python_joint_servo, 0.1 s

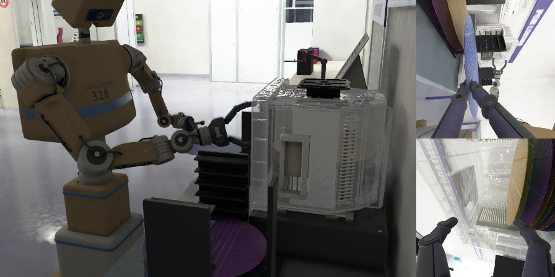R joints 37 8 -54 78 26 -7 -152, 623 -28 1126, 89 39 21, 19 8 -98, 105, tips 0 -61 146, 0 60 147. L joints -25 64 -42 72 66 64 -98, 272 417 960, 70 -72 5, -3 4 100, 0, tips 0 -24 143, 0 -35 158. Torso joints 571. Base. Camera 885 -1255 1455, -31 91 -29, 95 32 -2
right.servo_j([0.650, 0.133, -0.949, 1.361, 0.449, -0.126, -2.658])
right.gripper.move(0.105)
right.move_thumb(0.000, -0.061, 0.146)
right.move_index(0.000, 0.060, 0.147)
left.servo_j([-0.428, 1.123, -0.737, 1.253, 1.146, 1.109, -1.704])
left.gripper.move(0.000)
left.move_thumb(0.000, -0.024, 0.143)
left.move_index(0.000, -0.035, 0.158)
torso.move(0.571)
base.move(0.000, 0.000, 0.000)

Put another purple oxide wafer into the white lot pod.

right.servo_j([0.555, 0.273, -0.968, 1.627, 0.421, -0.282, -2.673])
right.gripper.move(0.090)
right.move_thumb(0.000, -0.057, 0.146)
right.move_index(0.000, 0.049, 0.147)
left.servo_j([-0.323, 1.229, -0.924, 1.426, 1.050, 1.103, -1.869])
left.move_thumb(0.000, -0.059, 0.104)
left.move_index(0.000, 0.029, 0.137)
